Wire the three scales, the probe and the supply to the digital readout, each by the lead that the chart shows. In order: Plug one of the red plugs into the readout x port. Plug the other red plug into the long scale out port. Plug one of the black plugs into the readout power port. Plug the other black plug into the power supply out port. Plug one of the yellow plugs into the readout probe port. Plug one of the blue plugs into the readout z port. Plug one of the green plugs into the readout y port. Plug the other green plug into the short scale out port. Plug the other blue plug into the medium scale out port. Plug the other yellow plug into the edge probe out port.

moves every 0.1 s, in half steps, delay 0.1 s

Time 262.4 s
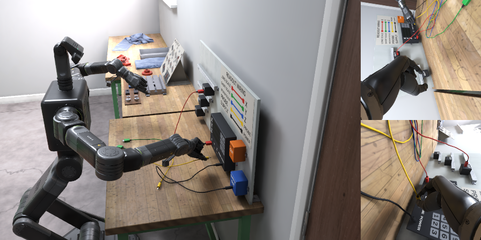C527 R521712571572568513482500598000t513536624i517558626m506545562r490543556l478542551e438664491 L444682702561571536449500586019t515477625i515430626m507456574r490460566l478461559e335660738

R526502502t503512496i502488496
R512502502
R504500501
Rt503513496
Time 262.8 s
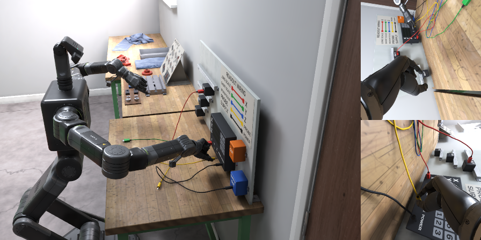C527 R529714572572568513482500598001t512536624i516558626m506545562r490543556l478542551e441665495 L444682702561571536449500586019t515477625i515430626m507456574r490460566l478461559e335660738

hold
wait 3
R501498496
hold
hold
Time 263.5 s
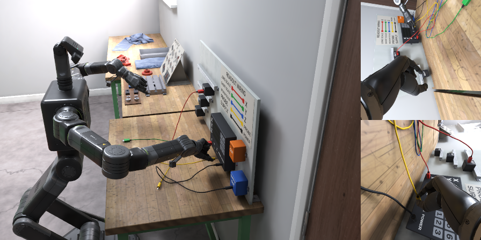C527 R529714572572568513482500598001t512536624i516558626m506545562r490543556l478542551e441665495 L444682702561571536449500586019t515477625i515430626m507456574r490460566l478461559e335660738

hold
R502498500
R504498501
R508498501
R510498502
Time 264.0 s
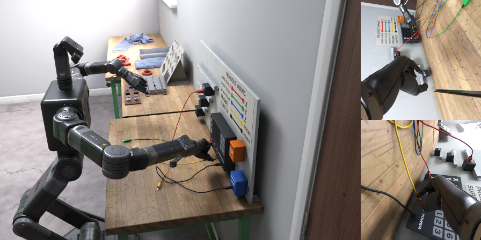C527 R529714572572568513482500598001t512536624i516558626m506545562r490543556l478542551e442665495 L444682702561571536449500586019t515477625i515430626m507456574r490460566l478461559e335660738

R510498502
R506498501
R502500500
hold
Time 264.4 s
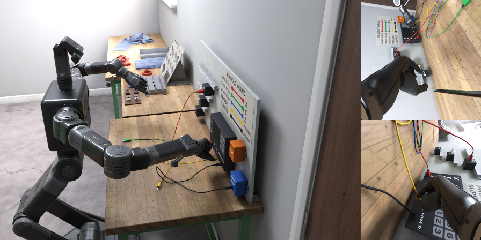C527 R531713572572568513482500598001t513536624i516558626m506545562r490543556l478542551e443666496 L444682702561571536449500586019t515477625i515430626m507456574r490460566l478461559e335660738

hold
hold
R504498501
R506498501
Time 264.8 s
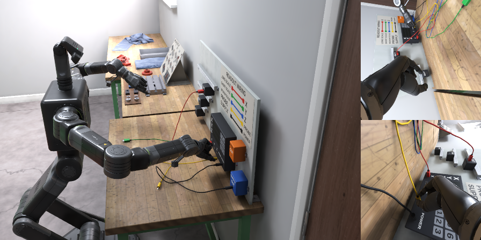C527 R531713572572568513482500598001t513536624i516558626m506545562r490543556l478542551e443666496 L444682701561571536449500586019t515477625i515430626m507456574r490460566l478461559e335660738

hold
Rt501514495i502487495
Rt501517494i503484494
Rt501519493i503482493
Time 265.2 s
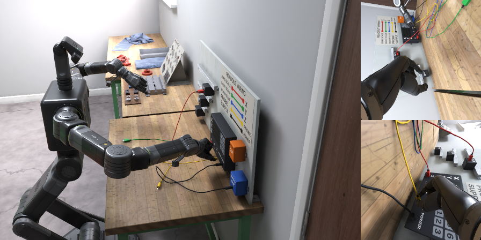C527 R531713572572568513482500598001t513536624i516558626m506545562r490543556l478542551e443666497 L444681701561571536449500586019t515477625i515430626m507456574r490460566l478461559e335660738

Rt502521492i504480492
Rt502525490i504476490
R504500501t502525489i503475489
R506500503
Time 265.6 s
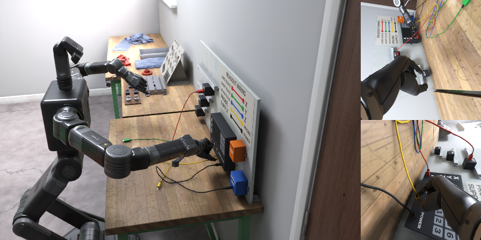C527 R532713572572568513482500598000t513537624i519557626m506545562r490543556l478542551e443666497 L444681701561571536449500586019t515477625i515430626m507456574r490460566l478461559e335660738

R508500503t503524490
R508500503
R506500503500500500500
hold
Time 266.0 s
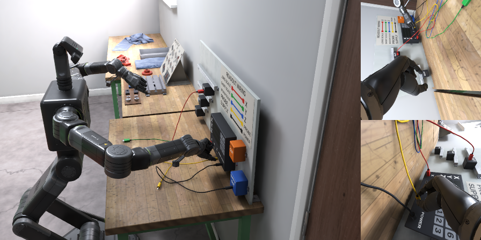C527 R532713572572568513482500598000t513537624i519558626m506545562r490543556l478542551e443666497 L443681701561571536449500586019t515477625i515430626m507456574r490460566l478461559e335660738

hold
Rt505528488i503471486
R508498503t505530486i503469484
R510498504t506531485i504468483
R513498504
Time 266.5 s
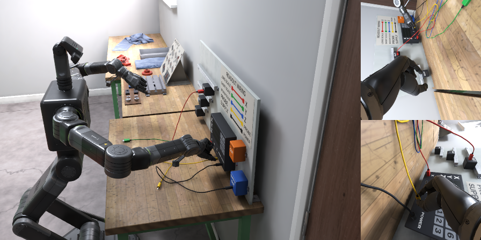C527 R532713572572568513482500598000t513537624i517557626m506545562r490543556l478542551e443666497 L443681701561571536449500586019t515477625i515430626m507456574r490460566l478461559e335660738

R516500503
R513502504
R516500503
R518500503
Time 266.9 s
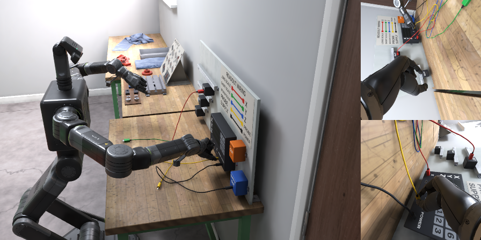C527 R533713573572568513482500598000t513538624i517557626m506545562r490543556l478542551e444666498 L443681701561570536449500586019t515477625i515430626m507456574r490460566l478461559e335660738

R518500503
hold
hold
R514502502t504532484i506467482
R512502502
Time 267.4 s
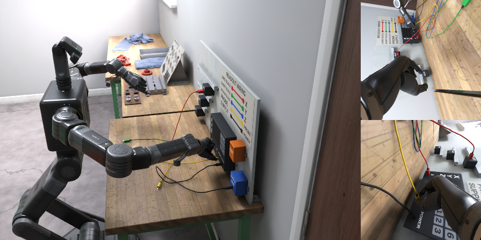C527 R533713573572568513482500598000t515538624i517557626m506545562r490543556l478542551e445667499 L443681701561570536449500586019t515477625i515430626m507456574r490460566l478461559e336660738

R514502500t503532484
R514502498
R516500499
R518498501
R517498505
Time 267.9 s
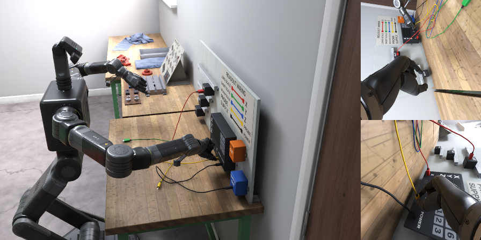C527 R533713572572568513482500598000t514538624i516557626m506545562r490543556l478542551e445667499 L443681701561570536449500586019t515477625i515430626m507456574r490460566l478461559e336660738

R515500507
R515502507t505532484i507466481
R515504507
R516504503
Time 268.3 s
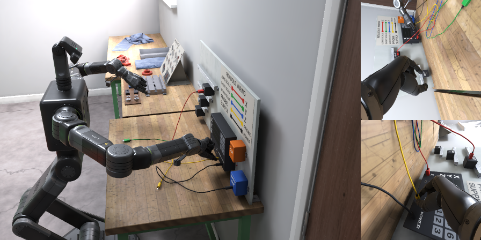C527 R533713573572568513482500598000t515537624i516557626m506545562r490543556l478542551e445667499 L443681701561570536449500586019t515477625i515430626m507456574r490460566l478461559e336660738

R514504500
hold
hold
R514502500
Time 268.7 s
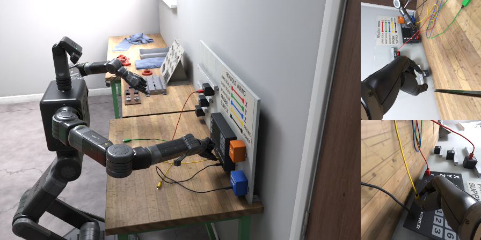C527 R534713573572568513482500598000t516537624i516557626m506545562r490543556l478542551e445667499 L443681701561570536449500586019t515477625i515430626m507456574r490460566l478461559e336660738

hold
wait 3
R514502498
R517502497
R519500497
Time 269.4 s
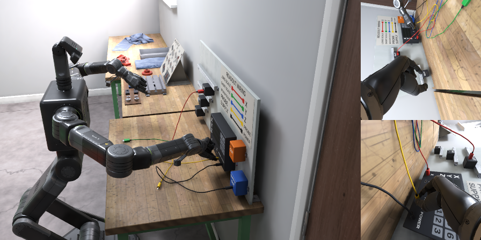C527 R534713573572568513482500598000t516537624i516557626m506545562r490543556l478542551e445667499 L443681701561570536449500586019t515477625i515430626m507456574r490460566l478461559e336660738

R518498501
R518500503
R515502507
R513508506
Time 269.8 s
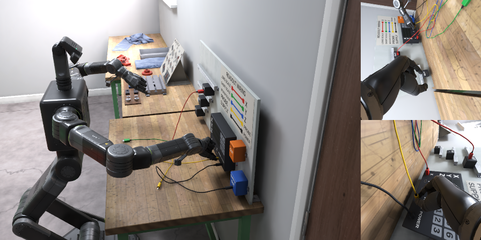C527 R534712573572568513482500598000t518538624i516556625m506545562r490543556l478542551e445667499 L443681701561570536449500586019t515477625i515430626m507456574r490460566l478461559e336660738

Rt499532484
R514510502
R514510498t501532484i507468482
hold
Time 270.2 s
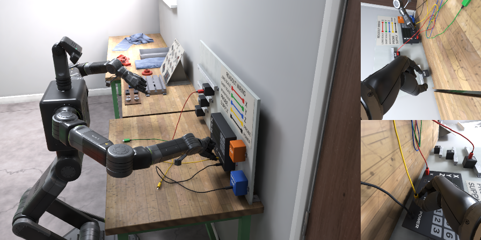C527 R534712573572568513482500598000t518537624i516555625m506545562r490543556l478542551e445667499 L443681701561570536449500586019t515477625i515430626m507456574r490460566l478461559e336660738

R514508500
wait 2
R508508501
R502508500
R500510500e497494495
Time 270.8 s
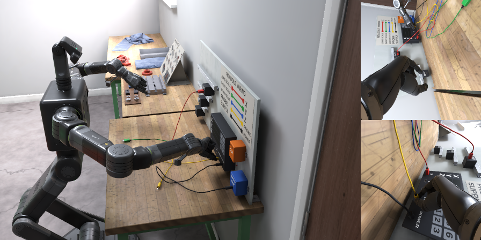C527 R534712573572568513482500598000t519537624i516555625m506545562r490543556l478542551e445667499 L443681701561571536449500586019t515477625i515430626m507456574r490460566l478461559e336660738

R498510500t501525489i505475488
Rt500509497i501491497
Rt501500500i500501500
Rt501499500
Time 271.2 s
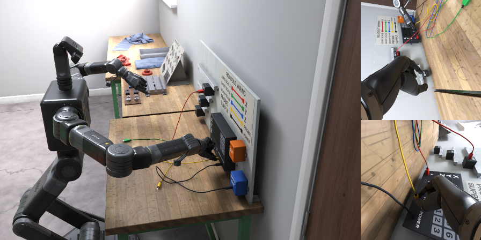C527 R534713573573567513482500598000t518536624i516556626m506545562r490543556l478542551e444666498 L444681702561571536449500586019t515477625i515430626m507456574r490460566l478461559e335660738

R500508502t501499500i500501500
Rt501499500i500502500
Rt501496499i500505499m500500502r500499501l500499501
Rt499497499i499505499r500499502l500500503
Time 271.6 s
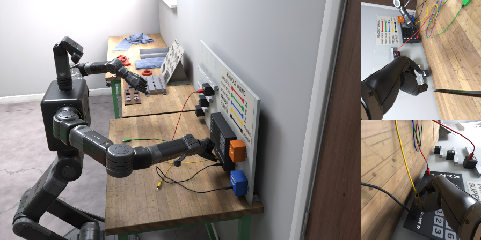C527 R534713573572568513482500598004t518533625i516559626m506545562r490543556l478542551e444666498 L444682702561571536449500586019t515477625i515430626m507456574r490460566l478461559e335660738

Rt498497500i499504500m500499507r500498506l500499503
Rm500497506r500499504l501498506
R498498498t498500500m500499507r501497504
R490500496501500492500t499501500i500499500m500500505r500498503l500500503
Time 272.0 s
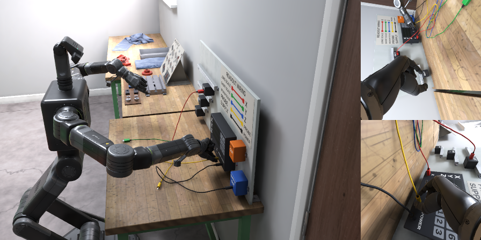C527 R534714573572568513482500598009t516529624i515564625m506543569r490541561l478540556e444666498 L444682702561571536449500586019t515477625i515430626m507456574r490460566l478461559e335660738

R483504495503500484500r500499503l500500502
R479506494503500480500m500500502
R479504494504500478500m500500502
R478504496504500478500r500501502l501500501
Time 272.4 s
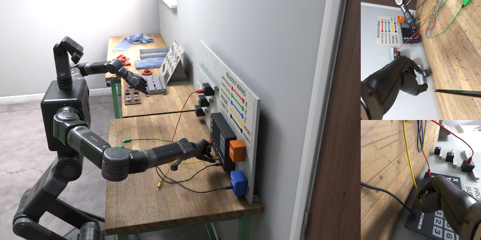C527 R531714572579560514482500598008t515530624i515563625m507543573r490539564l478539559e441667495 L444682702561571536449500586019t515477625i515430626m507456574r490460566l478461559e335660738

R480504497503500480500
R488502498
hold
R500498500
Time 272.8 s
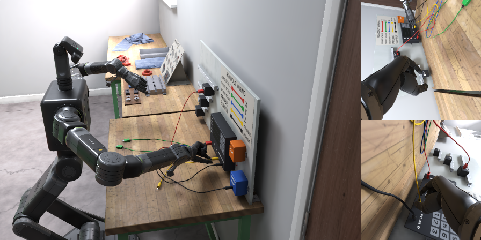C527 R528715572585550515482500598008t515530624i515563625m507543574r490540566l479539560e437670491 L444681701561571536449500586019t515477625i515430626m507456574r490460566l478461559e335660738

R500500500t499502500i500497500
Rt500504500i501495500
Rt500504500
Rt500503499i500496499
Rt501513496i502487495m500500498r500500498l500500498
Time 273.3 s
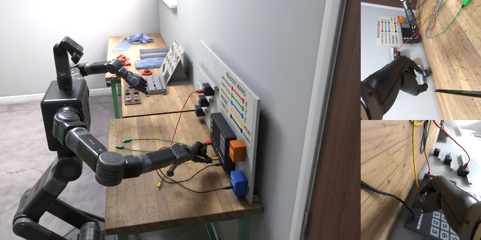C527 R528715572585551515482500598003t515533624i516559626m507543574r490540566l479539560e437670491 L444682702561571536449500586019t515477625i515430626m507456574r490460566l478461559e335660738

Rt500501500i500499500m500501500r500500501l500499500
Rt501508497i502492497m500500498r500500499l500500499
Rt502518493i503483492m500500497r500500497l500500498
Rt503522491i504478490r500500497l501500497
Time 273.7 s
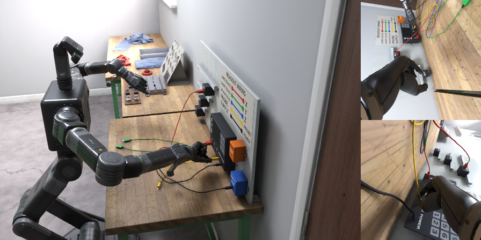C527 R528715572585551515482500598000t515538623i517554624m507544573r490540565l479539559e437670491 L444682701561571536449500586019t515477625i515430626m507456574r490460566l478461559e335660738

Rt502519493i503482492m500500497r500500497l501501497
Rt501511496i502489496m500500497r500500497l501501498
R502498500t500503499i500497499m500500497l501501498
Rt500500501i499502501m500500497r500500497l500500498
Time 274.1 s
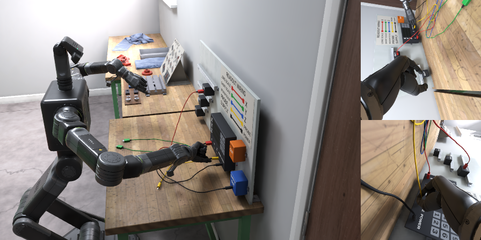C527 R527715572585551515482500598000t515541622i518549623m507544569r490540561l479540555e437670491 L444681701561571536449500586019t515477625i515430626m507456574r490460566l478461559e335660738

Rt500499501i499503501m500500497r500501498l500500498
Rm500501499
R502498500i500501501r500502500l500501500
Rm500500501r500501501l500500501
Rm500500502
R502498500t500502499i500498499
R504498501t500503499i500497499m499500500
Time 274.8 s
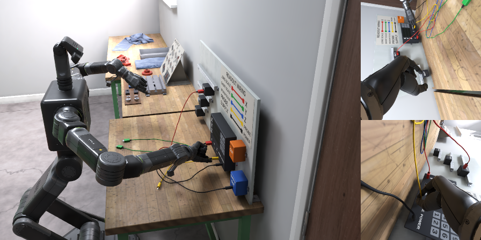C527 R528715572585551515482500598000t516539624i517552625m507544567r490542560l479540554e437670491 L444681701561571536449500586019t515477625i515430626m507456574r490460566l478461559e335660738

R508496503t500504499m500500499r499500499
R510496504m500500498l500501499
R510496504498500498500t499504499i500497499m500500498r500501498
R510494504t499506498i501495498m500500497r500501498l500501498
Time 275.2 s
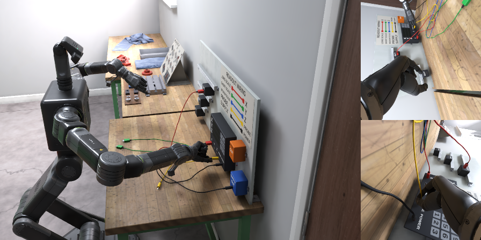C527 R529715572585551515482500598000t517541623i517550624m506544567r490541559l478540554e438670492 L444681701561571536449500586019t515477625i515430626m507456574r490460566l478461559e335660738

R511494504t499507498i501494498r500501498
R513494504t499509497i501493497m500501498r500501498l500501498
R515494505t498510496i501491496
R518494503t499511496m500501499
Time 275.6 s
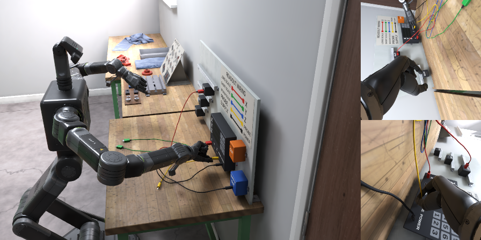C527 R529715573585551515482501598000t518540624i517550624m506544564r490543557l478542552e438670493 L443681701561570536449500586019t515477625i515430626m507456574r490460566l478461559e335660738

R520494503498500498500
Rt496499501i499506502m500498511r500497510l501497509
Rt496502501
Rl501498507
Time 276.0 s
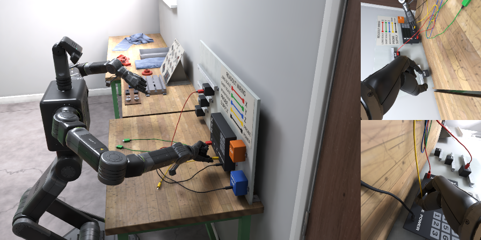C527 R530715573585551515482502598000t519539624i517550624m506544565r490542558l478541553e439670493 L443681701561570536449500586019t515477625i515430626m507456574r490460566l478461559e336660738

R506496503t495502499i500498499
Rt496508496i501492497m500500499r500500499l500500499
R498498502500500500500t497514494i502487495m500500497r500500497l500500497
Rt498516494i502487495l501500497
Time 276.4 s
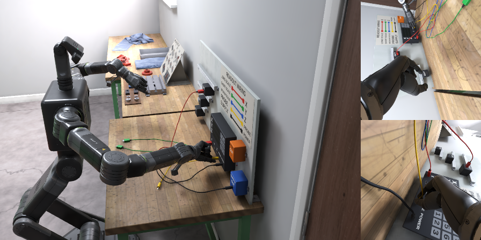C527 R532715573585550514482502598000t519538625i516554625m506543574r490540566l479539559e440670494 L444682701561571536449500586019t515477625i515430626m507456574r490460566l478461559e335660738

Rm500500497r500500497
Ri502490496m500500497r500500497l501501497
Rt499513496i501491497l500500498
Rt500506498i501496498m500499500r500500499l500500499
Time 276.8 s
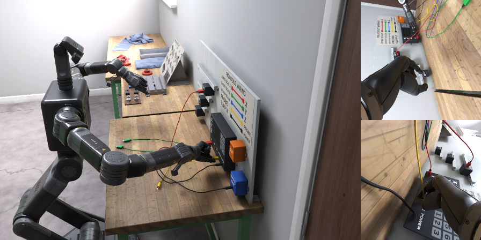C527 R532715573585550514482502598000t518540624i517551624m506543571r490540563l479539557e440671494 L444682701561571536449500586019t515477625i515430626m507456574r490460566l478461559e335660738

Rt500499500i500500499m500500502r500500502l500500502
Rt500499500i500501500l500500502
Rt500499500i500502500
Rt499499499i499502500
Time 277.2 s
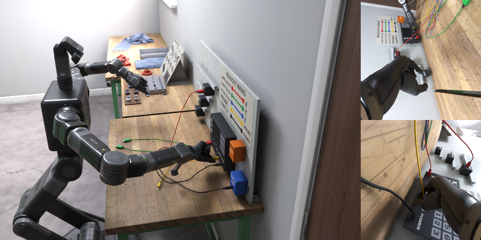C527 R532715573585550514482502598000t519537625i517552624m506543571r490540563l479539556e439671494 L444682701561571536449500586019t515477625i515430626m507456574r490460566l478461559e335660738

Rt498497499i499504500
Rt496493499i498510500m500500502r500500501l500500501
R498498498t495492500i498511501r500500502l500500502
Rt495493500i499507501m500500502
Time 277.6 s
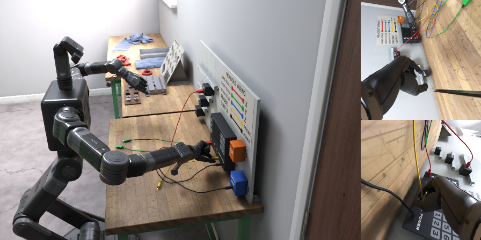C527 R532715573585550514482502598002t519533624i516557624m506543572r490540563l479539557e439670494 L444682702561571536449500586019t515477625i515430626m507456574r490460566l478461559e335660738

Rt497497500r500500502
R484490497500500502500t500498500i500503500m500500501l500500501
R463474492499500504500t501500500
R439466487500500510500
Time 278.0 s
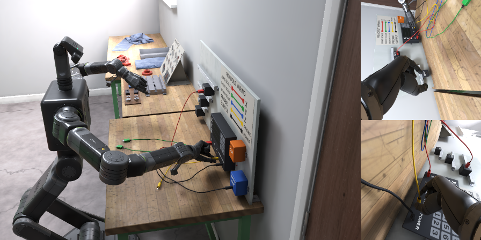C527 R531714573585551514482502598012t514527624i515565625m507543574r490540566l478539559e439670493 L444682702561571536449500586019t515477625i515430626m507456574r490460566l478461559e335660738

R427474485501500516500
R435488487501500518500
R453504490499500516500
R474510496e491490492
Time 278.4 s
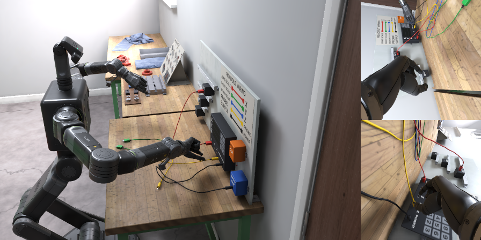C527 R518709570580558514482500598013t515527624i515567625m507543574r490540566l478539559e432663486 L444681701561571536449500586019t515477625i515430626m507456574r490460566l478461559e335660738

R492506499499500504500
R500500500
hold
hold
